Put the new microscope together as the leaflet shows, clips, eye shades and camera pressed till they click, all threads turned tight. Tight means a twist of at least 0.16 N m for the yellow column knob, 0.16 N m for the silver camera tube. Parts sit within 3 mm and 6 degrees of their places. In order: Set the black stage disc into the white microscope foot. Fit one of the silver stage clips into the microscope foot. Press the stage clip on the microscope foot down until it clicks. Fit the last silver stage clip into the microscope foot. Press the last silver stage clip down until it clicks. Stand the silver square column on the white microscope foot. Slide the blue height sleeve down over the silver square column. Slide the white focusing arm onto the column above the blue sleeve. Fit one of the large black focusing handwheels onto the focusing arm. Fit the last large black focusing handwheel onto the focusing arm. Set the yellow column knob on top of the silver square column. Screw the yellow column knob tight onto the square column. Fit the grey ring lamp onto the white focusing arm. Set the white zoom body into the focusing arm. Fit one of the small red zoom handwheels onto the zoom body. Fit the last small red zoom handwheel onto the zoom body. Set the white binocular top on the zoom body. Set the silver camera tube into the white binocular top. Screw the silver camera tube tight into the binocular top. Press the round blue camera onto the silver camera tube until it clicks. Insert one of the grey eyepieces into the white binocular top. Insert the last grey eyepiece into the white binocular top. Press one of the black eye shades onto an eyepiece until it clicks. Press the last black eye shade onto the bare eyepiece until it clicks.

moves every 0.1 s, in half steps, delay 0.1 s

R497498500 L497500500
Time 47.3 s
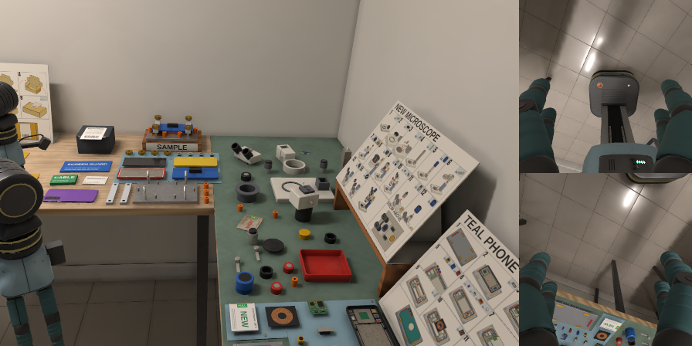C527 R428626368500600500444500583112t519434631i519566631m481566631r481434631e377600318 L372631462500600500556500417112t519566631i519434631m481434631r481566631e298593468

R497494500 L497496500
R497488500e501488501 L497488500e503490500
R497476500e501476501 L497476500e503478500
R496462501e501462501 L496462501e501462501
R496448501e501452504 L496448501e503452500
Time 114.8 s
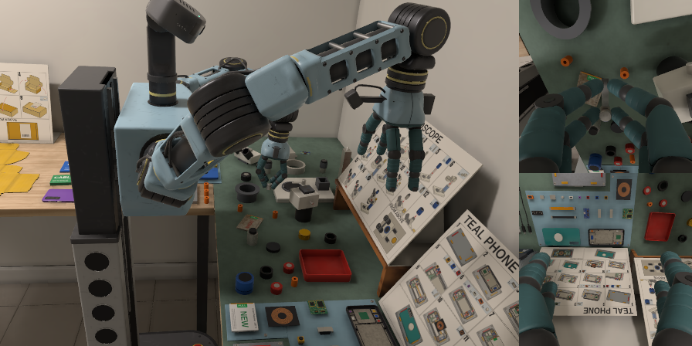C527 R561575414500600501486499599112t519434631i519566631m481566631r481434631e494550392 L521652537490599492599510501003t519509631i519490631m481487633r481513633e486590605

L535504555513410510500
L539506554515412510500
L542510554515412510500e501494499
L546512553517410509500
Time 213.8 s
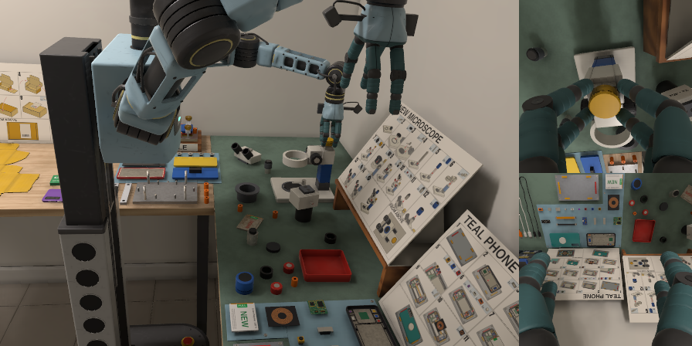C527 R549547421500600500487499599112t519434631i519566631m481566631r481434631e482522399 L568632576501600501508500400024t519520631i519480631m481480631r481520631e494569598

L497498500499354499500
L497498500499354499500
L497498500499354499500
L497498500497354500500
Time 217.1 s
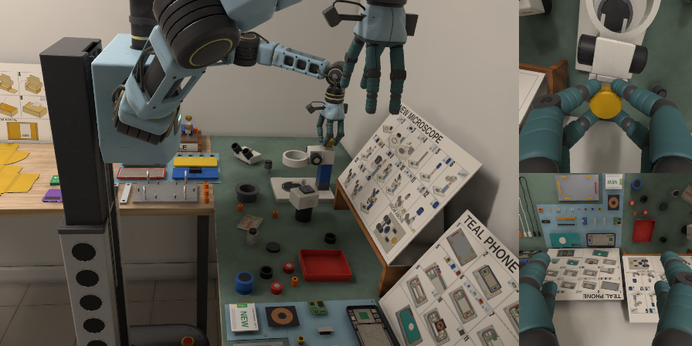C527 R549547421500600500487500599112t519434631i519566631m481566631r481434631e482522399 L568632576501600500481500598008t519512630i519488631m481487631r481514631e494568597

L497498500501646499500
L497496500501646499500r500482492
L496496501501648499500
L497496500501648501500
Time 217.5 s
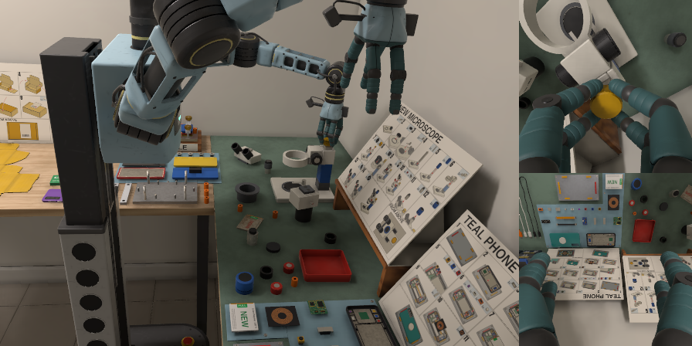C527 R549546421500600500487500599112t519434631i519566631m481566631r481434631e482522399 L568632576501600500558499582005t519511630i519490630m481488631r481513630e494569598

Re504500504 L497496500501646501500e506496492
L497498500503646500500
L497496500503646500500
L497496500503648500500
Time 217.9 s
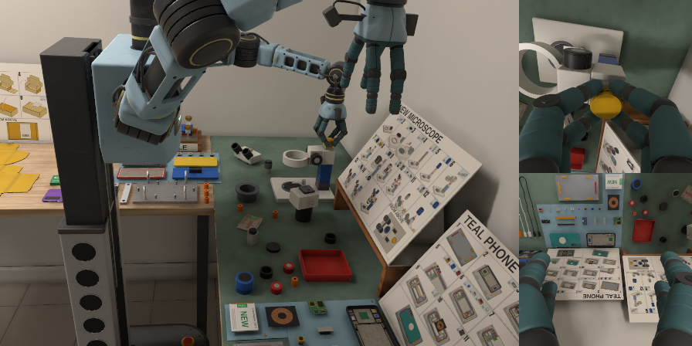C527 R549546421500600500487500599112t519434631i519566631m481566631r481434631e482522399 L568632576501600500599499514005t519511630i519490630m481488631r481513630e494568597

L497496500501648501500
L497498500500648500500
L497498500500646500500
L496496499500646500500
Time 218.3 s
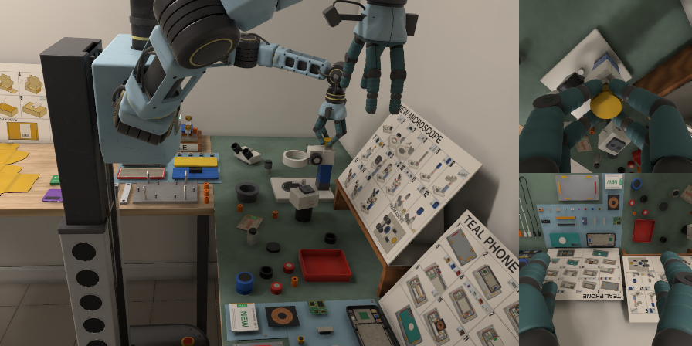C527 R549546421500600500487500599112t519434631i519566631m481566631r481434631e482522399 L568632576500600500578500438005t519511630i519490630m481488631r481513630e494569597

L496496499503646500500
L496496499503648500500
L497498500501648501500
L497498500501646501500
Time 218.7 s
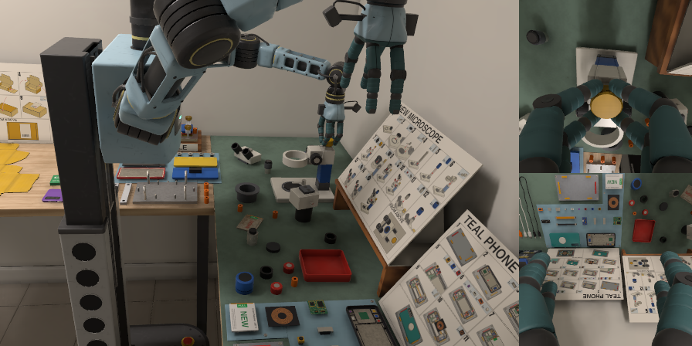C527 R550546421500600500487500599112t519434631i519566631m481566631r481434631e482522399 L568632576500600501509501400005t519511630i519490630m481488631r481513630e494569597

L496498499501646501500
L496498499500646500500
L496498499501648501500
L497496500501646501500e503496497
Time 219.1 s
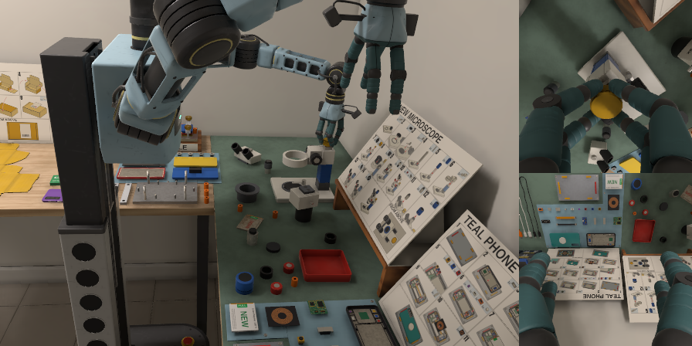C527 R549546421500600500487500599112t519434631i519566631m481566631r481434631e482522399 L568633576501600501434501425005t519511630i519490630m481488631r481513630e494570597

L497496500501646501500
L496496501501640501500
L496498501500602500500
L496498501500558500500
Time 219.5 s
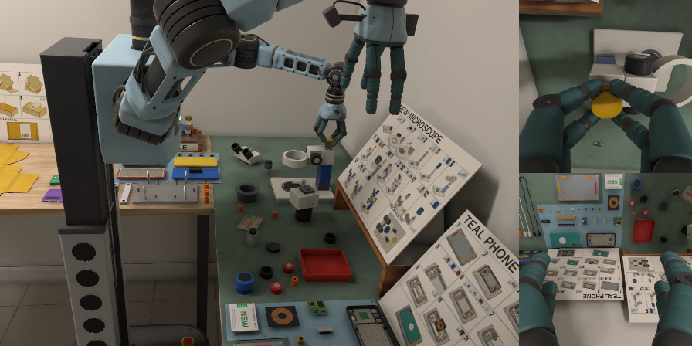C527 R550547421500600500487499599112t519434631i519566631m481566631r481434631e482522399 L568633576501600501400501494005t519511630i519490630m481488631r481513630e494570597

hold
hold
hold
hold
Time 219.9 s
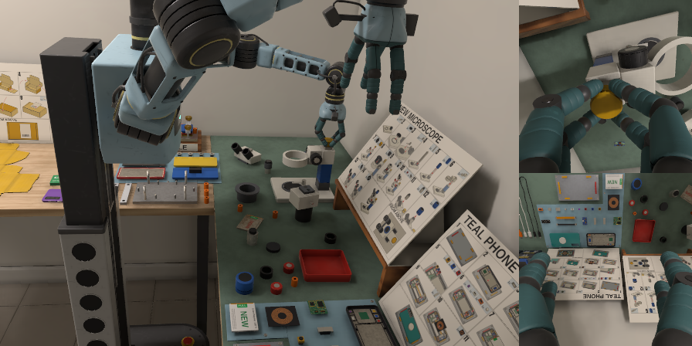C527 R549547421500600500487499599112t519434631i519566631m481566631r481434631e482522399 L568633576501600501401501511005t519511630i519490630m481488631r481513630e494570598

L497496500500498500500t499492497i500515493m500516493r500484493
L497496500500494500500t499499499i500505497m500507497r500493497
L496496501500490500500t499506501i500494500m500496500r500503500
L496496501500490500500t499509501i500490500m500492500r500507500
L496498501500490500500t499509501i500490501m500492500r500507500
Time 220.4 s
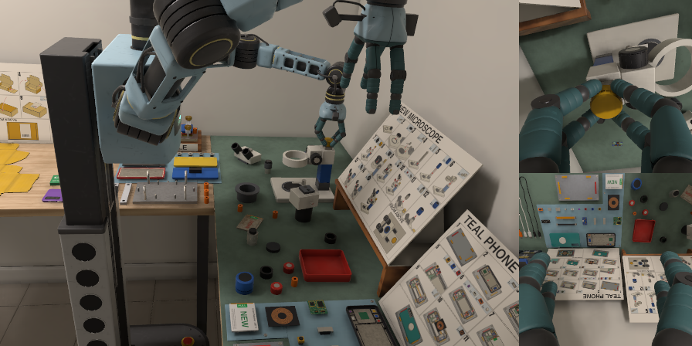C527 R549547421500600500487500599112t519434631i519566631m481566631r481434631e482522399 L568632576501600501400501507010t519514630i519487630m481486631r481514631e494570597

L497498500500482500500t500507501i500491501m500493500r500507501
L497500500499448499500t500502500i500497500m500497500r500503500
L497500500499408499500r500501500
L497500500499376499500t500499500i500501500m500501500r500499500
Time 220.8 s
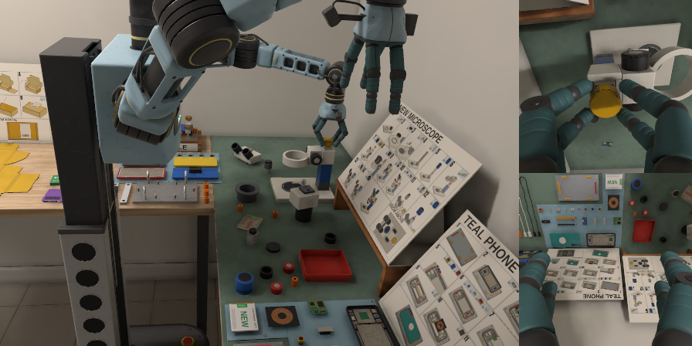C527 R549546421500600500487500599112t519434631i519566631m481566631r481434631e482522399 L568632576501600501400501491027t519521631i519479631m481479631r481521631e494570597

L497498500499362499500t500499500
L497498500497356497500
L497498500497354497500
L497498500497354497500e501496499
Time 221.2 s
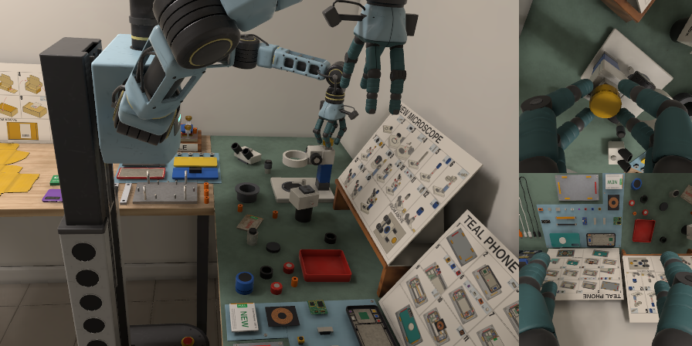C527 R549547421500600500487500599112t519434631i519566631m481566631r481434631e482522399 L568632576501600501434502425025t519520631i519479631m481480631r481520631e494570597

L497498500497354497500
L497498500499354499500
L497500500499354499500
L497500500499354499500
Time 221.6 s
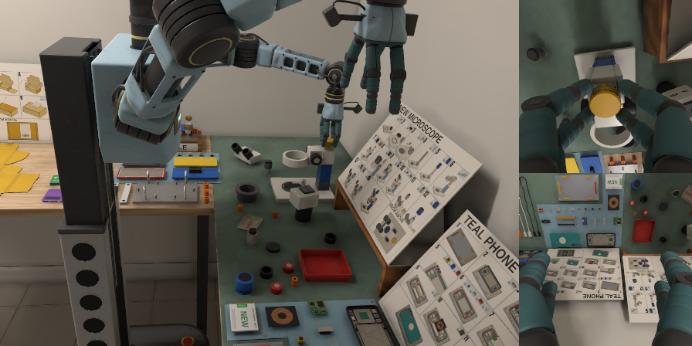C527 R549546421500600500487500599112t519434631i519566631m481566631r481434631e482521399 L568632576501600501508501400025t519520631i519479631m481480631r481520631e494569598

L497500500499356499500
L497498500497356497500
Re503502503 L496498501497354497500e503494497
L496498501497354497500
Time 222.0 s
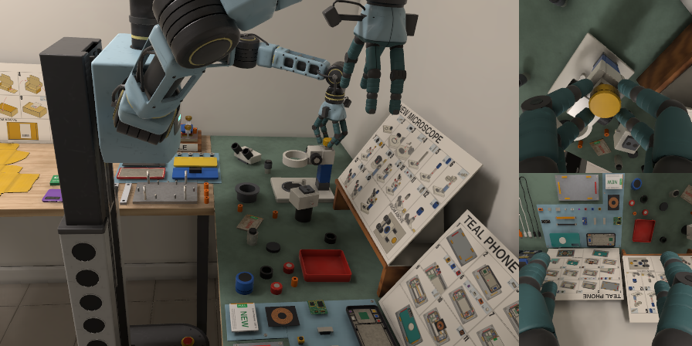C527 R549547421500600500487500599112t519434631i519566631m481566631r481434631e482521399 L568632576502600501577499437025t519520631i519479631m481480631r481520631e494569597

L497498500499354499500
L497498500499354499500
L497500500497354500500
L497500500499354499500
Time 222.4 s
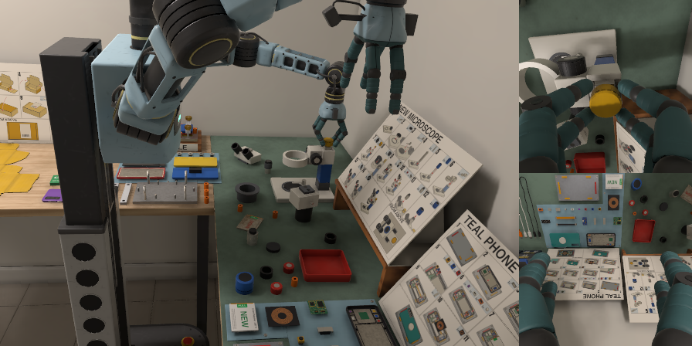C527 R549546421500600500487500599112t519434631i519566631m481566631r481434631e482521399 L568632576502600501599498512025t519520631i519479631m481480631r481520631e494568598

L497498500497354497500
L497498500499356499500
L497498500497356497500
L497498500496354499500e503496494
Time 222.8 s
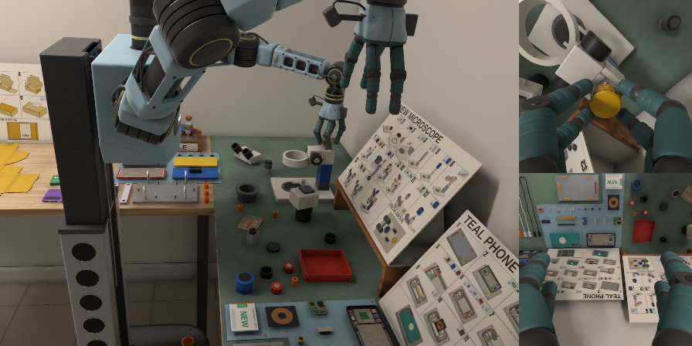C527 R549546421500600500487500599112t519434631i519566631m481566631r481434631e482521399 L568632576502600502560498580025t518520631i519479631m481480631r481520631e494569598

L497500500497354497500
L499498501497354500500
L497498500499354499500
L499498501499354499500
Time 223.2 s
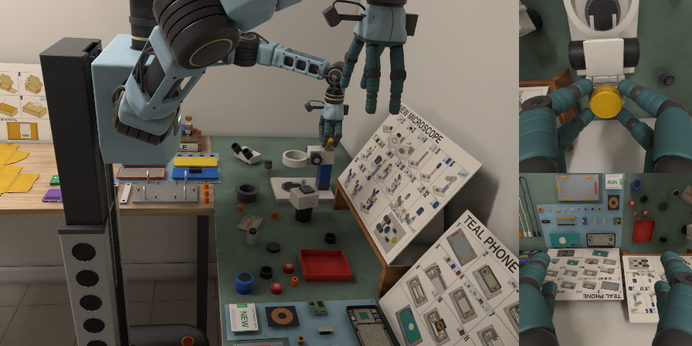C527 R549546421500600500487500599112t519434631i519566631m481566631r481434631e482522399 L568632576501600501484499599025t519520631i519479631m481480631r481520631e494568597

L497500500497362497500
L497500500499400499500
L496498501499442499500
hold
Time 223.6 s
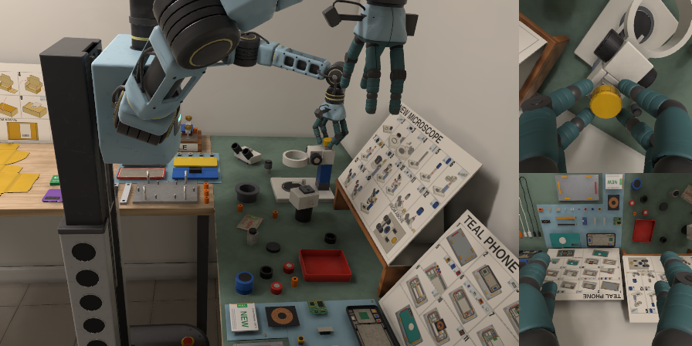C527 R549546421500600500487500599112t519434631i519566631m481566631r481434631e482522399 L568632576501600502425500566025t519520631i519479631m481480631r481520631e494568597

hold
hold
hold
L497500500500504500500t500495500i500505500m500504500r500495500
L497500500500508500500
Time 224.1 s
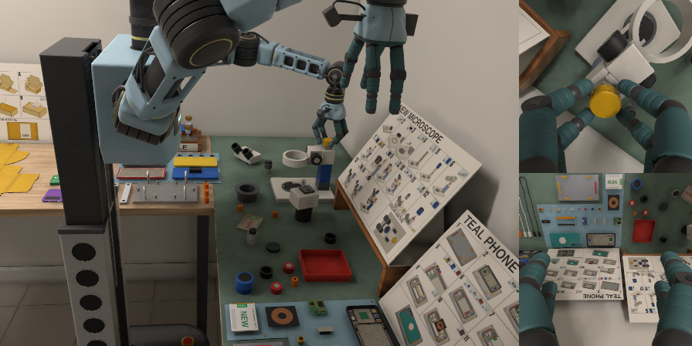C527 R549546421500600500487500599112t519434631i519566631m481566631r481434631e482522399 L568632576501600501421500561025t519520631i519480631m481480631r481520631e494568597

L497500500500510500500t500495500m500504500
L497498500500518500500t500495500i500505500m500504500r500495500
L497498500500552500500t500495500i500505500m500504500r500495500
L497498500501592501500t500495500m500505500r500498500
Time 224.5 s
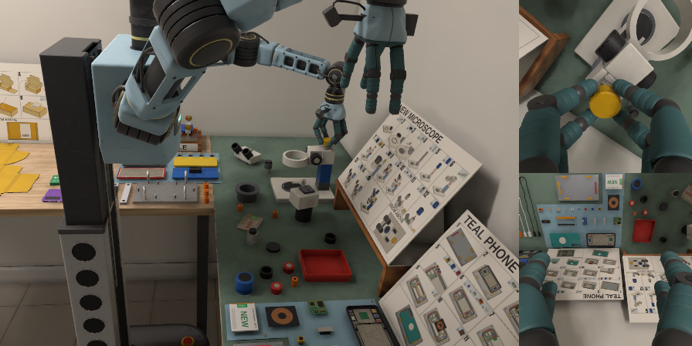C527 R549546421500600500487500599112t519434631i519566631m481566631r481434631e482522399 L568632576501600501425500567013t519514631i519485631m481484631r481515631e494568597

L497500500501624501500t500498499i500503499m500503499r500496499
L497500500503640503500t500494497i500511495m500510496r500488495
L497500500503646503500t500490495i500518491m500516492r500481491e503500494
L497500500503646503500t500489495i500519491m500518492r500479490
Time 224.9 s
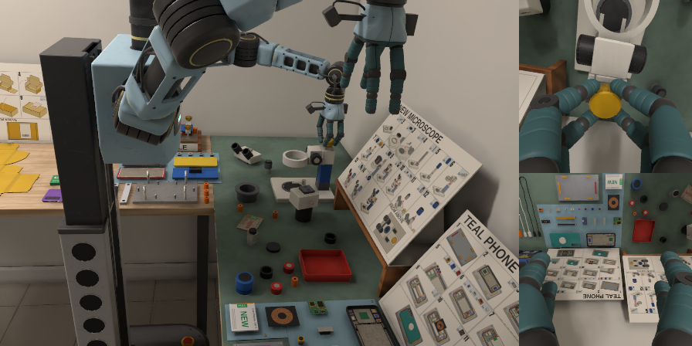C527 R549546421500600500487500599112t519434631i519566631m481566631r481434631e482522399 L568632576501600501481499598009t519512631i519487631m481487631r481514631e494568597

L497498500501646501500i500517492
L497498500501646501500m500516493r500481491
L497496500501648501500
L497498500503648503500m500514493
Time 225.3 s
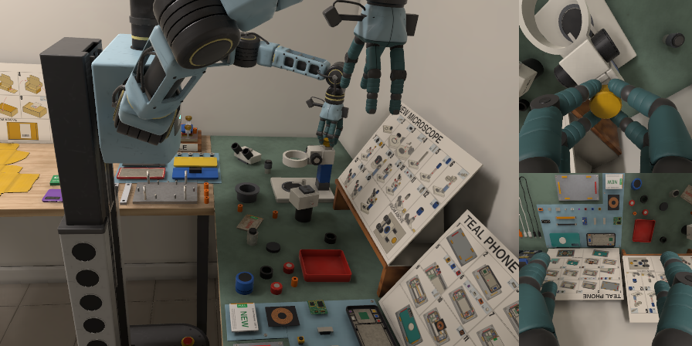C527 R549547421500600500487500599112t519434631i519566631m481566631r481434631e482522399 L568633576501600501558498581006t520510630i519488630m481489630r481512630e494568597

L497498500503648503500
L497498500503646503500
L497496500501646501500
L497496500501646501500
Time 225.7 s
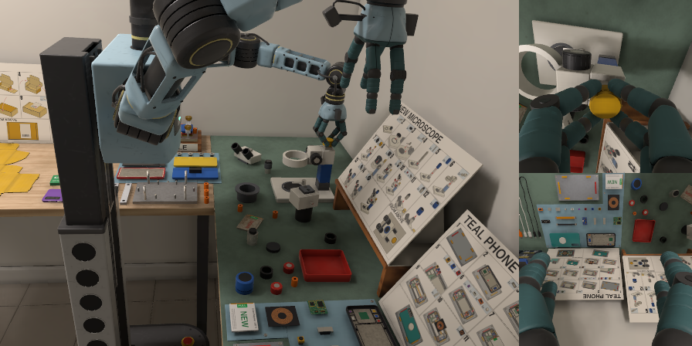C527 R549546421500600500487500599112t519434631i519566631m481566631r481434631e482522399 L568633576501600502599499513005t520510630i519488630m481489630r481512630e494569597

L497498500501648501500
L497498500501648501500e504498499
L497498500501648501500
L497496500501646501500
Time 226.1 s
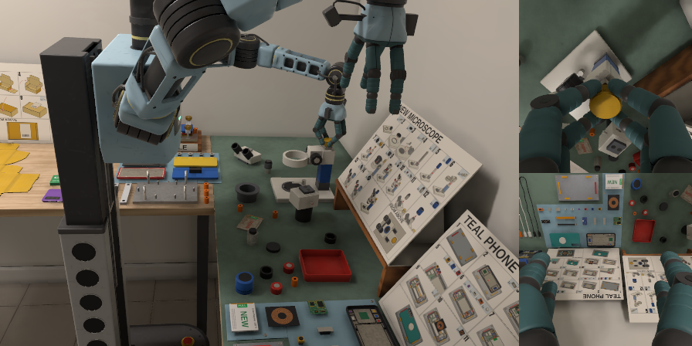C527 R549546421500600500487500599112t519434631i519566631m481566631r481434631e482521399 L568633576501600502578500437005t520510630i519488630m481489630r481512630e494569597

L497496500501646501500
L497496500501646501500
L497498500501648501500
L497498500501648501500
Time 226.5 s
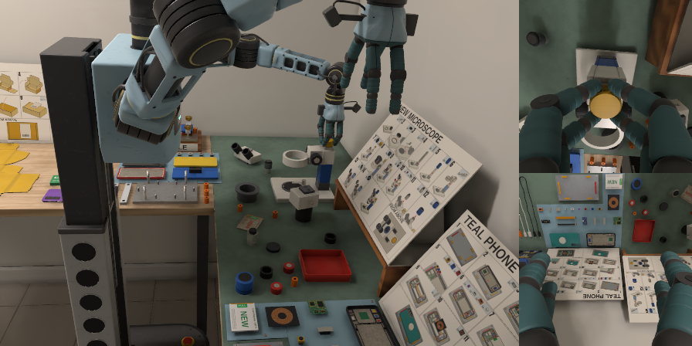C527 R549547421500600500487500599112t519434631i519566631m481566631r481434631e482521399 L568633576501600501508501400005t520510630i519488630m481489630r481512630e494569597

L497498500503648503500
L497496500503646503500
L497496500503646503500
L497498500501646501500
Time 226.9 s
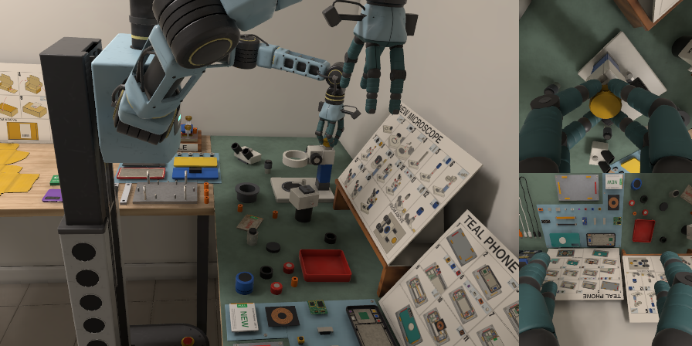C527 R549546421500600500487500599112t519434631i519566631m481566631r481434631e482521399 L568633576501600502433502426005t520510630i519488630m481489630r481512630e494570597

L497498500501648501500
L497496500501640501500t498492496i501517492m501514493r501482491
L497496500501602501500i501517492m501514493r501482491
L497496500501558501500i501517492m501514493r501482491
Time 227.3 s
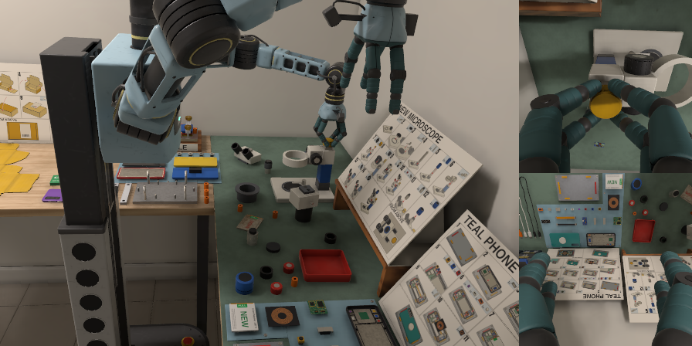C527 R549546421500600500487500599112t519434631i519566631m481566631r481434631e482521399 L568633576501600501400502495005t519510630i519488630m481489630r481512630e494570598

Li501517492m501514493r501482491
Li501516492m501514493r501482491
Li501516492m501514493r501482491
Li501516492m501514493r501482491
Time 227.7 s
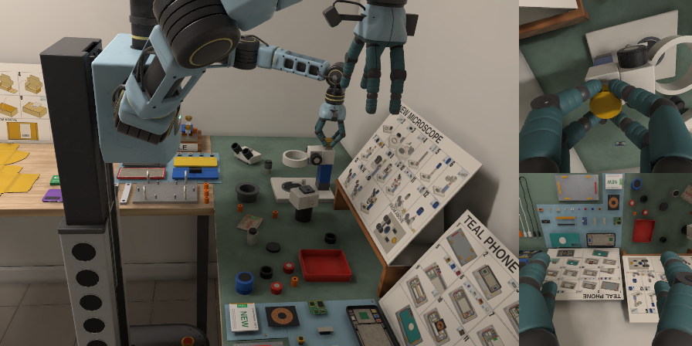C527 R549546421500600500487500599112t519434631i519566631m481566631r481434631e482521399 L568633576501600501401501512005t519510629i519489630m481489630r481512630e494571597

L497496500500498500500t499496498i501508496m501507497r501491496
L497496500500496500500t500499500i500500501m500499500r500499500
L497496500500492500500t500502500i500498500m500498500r500502500
L497498500500490500500t500504500i500496500m500496500r500504500e503492497
L497498500500490500500t500506500i500495500m500495500r500506500
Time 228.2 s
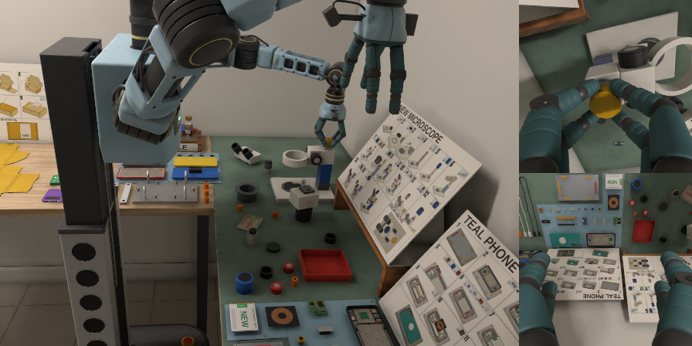C527 R549546421500600500487500599112t519434631i519566631m481566631r481434631e482521399 L568633576501600501400501509010t519512630i519486631m481486630r481514631e494571597

L497498500500490500500t499508501i500493500m500493501r500506500
L497498500499466499500t499507501i500494501r500506500
L496498501499426499500t499503501i500497501m500497501r500503500
L496498501499390499500r500501500
